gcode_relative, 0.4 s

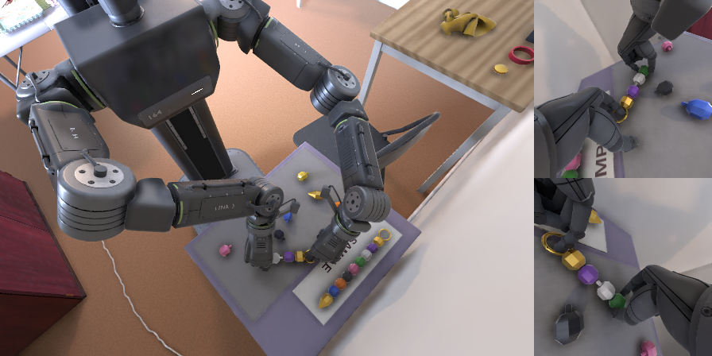R 516 -38 18, -10 -14 -98, 83 -56 0, 10, tips 12 23 104, 13 55 105, 6 38 52, -9 36 47, -18 35 43. L 567 85 18, -24 -4 -97, -36 93 5, 27, tips 13 -12 105, 12 -66 106, 5 -37 62, -9 -34 55, -18 -33 50. Base. Camera 660 -50 711, -42 19 -89, 57 82 -9

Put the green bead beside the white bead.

T1 G91 G1 X-0.1 Y2.4 Z0.0 A0.0 B0.0 C-0.4 S0.0
T2 G91 G1 X0.0 Y0.0 Z0.0 A0.0 B0.0 C0.0 S26.8
